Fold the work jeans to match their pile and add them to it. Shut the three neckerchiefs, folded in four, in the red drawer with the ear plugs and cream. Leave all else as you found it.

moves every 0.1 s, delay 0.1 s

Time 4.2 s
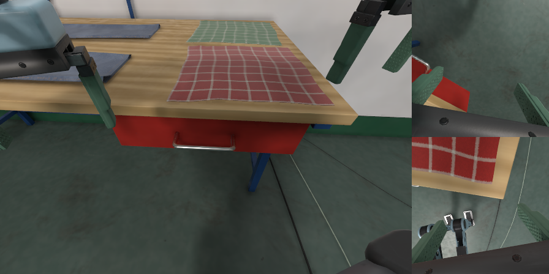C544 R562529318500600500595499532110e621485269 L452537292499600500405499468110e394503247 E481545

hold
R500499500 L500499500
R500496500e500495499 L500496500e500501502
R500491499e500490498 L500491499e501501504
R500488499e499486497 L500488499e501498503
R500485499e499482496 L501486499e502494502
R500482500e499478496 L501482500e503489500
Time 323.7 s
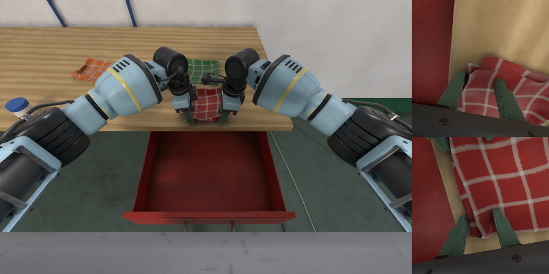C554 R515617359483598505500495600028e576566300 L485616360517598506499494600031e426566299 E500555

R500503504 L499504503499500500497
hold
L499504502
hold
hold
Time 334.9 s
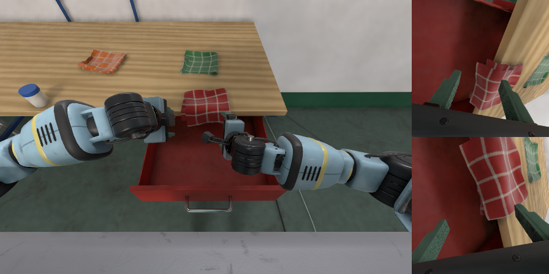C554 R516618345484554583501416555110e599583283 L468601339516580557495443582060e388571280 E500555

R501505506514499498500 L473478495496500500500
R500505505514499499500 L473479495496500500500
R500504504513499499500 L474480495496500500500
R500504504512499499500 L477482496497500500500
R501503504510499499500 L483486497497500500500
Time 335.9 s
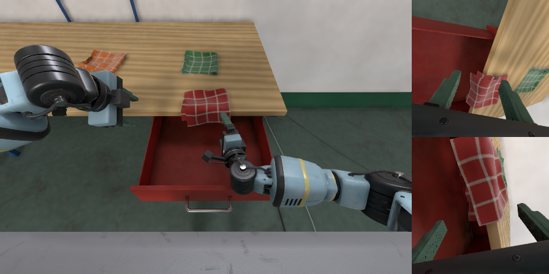C554 R516622349483524596495403524110e597590278 L449586335516585550495450587060e376562273 E500555

hold
L501500500500501500500
L504500499500503499500
L508501498500505499500e499497501
Re501497503 L512502497500508498500
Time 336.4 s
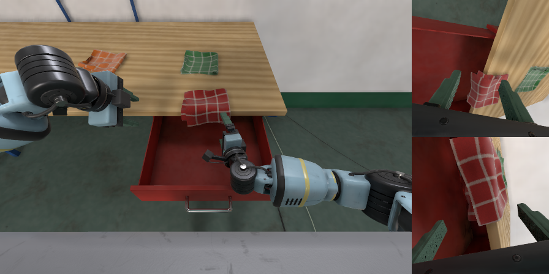C554 R516621349483524595496403524110e598590278 L451586335519585549497450587060e376561273 E500555

L515501496500511497500
L519501495500513496500
L523501493501515495500e501502500
L526500492502517494500
L529498490503519493500e501500501
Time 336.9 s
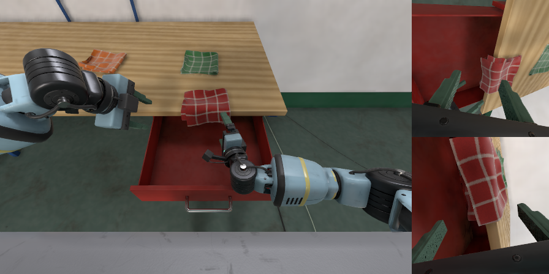C554 R516621349483524595496403524110e598589279 L461587332535583544515449585060e377562273 E500555

L531497489504520491500e501501501
L533494488505521490500e501503500
L534491486507521488500e502504500
L534487486508521486500e501504500
L533485486510520485500e502505500
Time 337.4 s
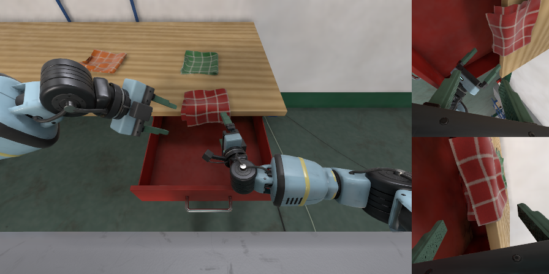C554 R516621349483524595496403524110e598589279 L479584325564570532535437569060e377564274 E500555

L532480488512518483500e502504500
L530477488513516482500e502504500
L527474490514514481500e503505500
L524471494516511480500e502505500
L520469498517507479500e502506500
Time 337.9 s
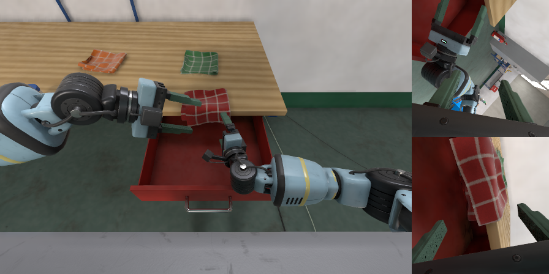C554 R516621349483524595496403524110e598589279 L496571319590538520528412539060e379566275 E500555

L515469501517502480500e503506500
L509469506518498480500e503506500
L505470511518494481500e503506500
L500473516516490483500e503506500
L495476519515487485500e503506500
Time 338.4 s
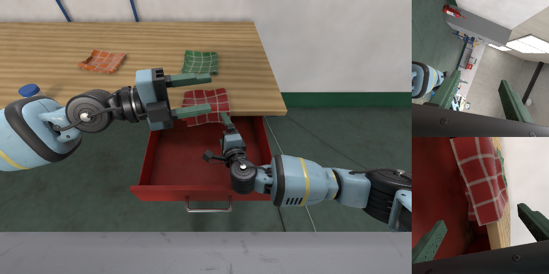C554 R516621349483524595496403524110e598589279 L502554322596495527493400507060e381569275 E500555

L490482523514483488500e503506500
L488488524509481489500e504506500
L487497524501481490500e505506501
L486505523495481491500e505507501
L485514523491480493500e505507501
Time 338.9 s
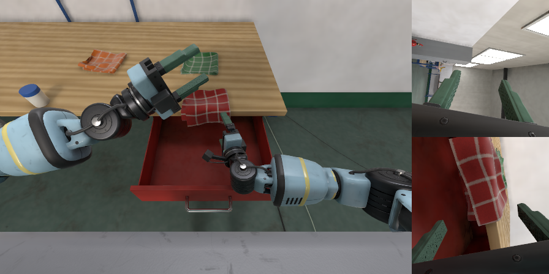C554 R516621349483524595496403524110e598589279 L496548335579470554473405487060e383572275 E500555

L484521521490480497500e505506501
L483528520489480500500e505506501
L482533517488480503500e505505502
L482537513487482506500e504505501
L483539509486484508500
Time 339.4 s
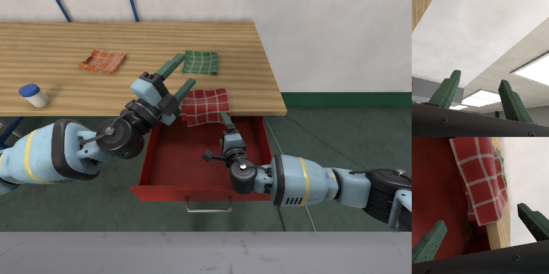C554 R516621349483524595496403524110e598589279 L487562345553483583475403496060e385575275 E500555

L484539505487485509500
L484538501487487510500
L485537498487489510500
L486534496488491510500
L488530494489492510500
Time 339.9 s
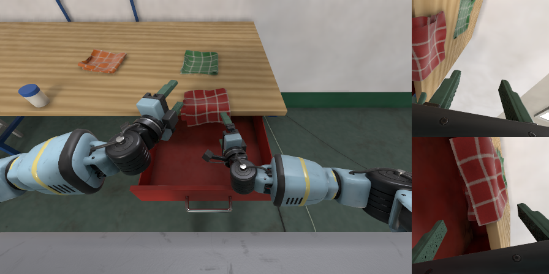C554 R516621349483524595496403524110e598589279 L478582347531512594491402516060e387577276 E500555

L489526494490494509500
L491522494492495508500
L492518494493496507500
L495514494494497505500
L496509496496498504500
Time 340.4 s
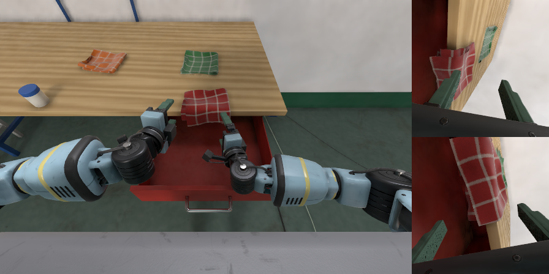C554 R516621349483524595496403524110e598589279 L472595343518532593504405531060e388578276 E500555

hold
hold
L500500500
hold
L502503501500500500540
L506510503501500500540
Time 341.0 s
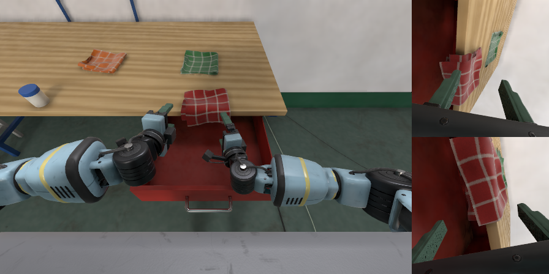C554 R516621349483524595496403524110e598589279 L472597343516534593506406534060e389579276 E500555

L511518505503500500540
L514524506503500499535
L516526506503500499500
L516527506503500500500
L516527507504500499500
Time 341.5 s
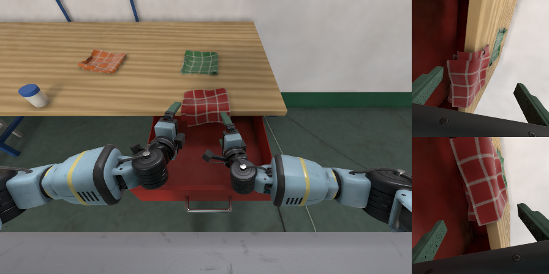C554 R516621349483524595496403524110e598589279 L479608346516530594505404529110e397587276 E500555

L515525507504500499500
L514523505503501500500e516510500
L511517504e512506501
L507512502501500500500e509505500
L503506500
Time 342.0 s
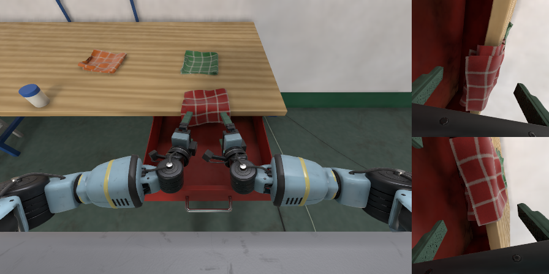C554 R516621349483524595496403524110e597589279 L486620349517525595505403524110e405593276 E500555

hold
hold
R500501506 L500500506
R500503512 L501501513
R500503516 L502502517
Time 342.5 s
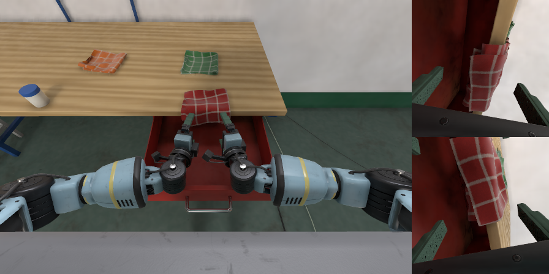C554 R516622351483524595496403524110e597589280 L486622351516524596505403524110e406593276 E500555

R499503518 L501502518
R499502519 L501502518
R499502519 L501501518
R500502519 L501500519
R500501519 L500500519e506494508
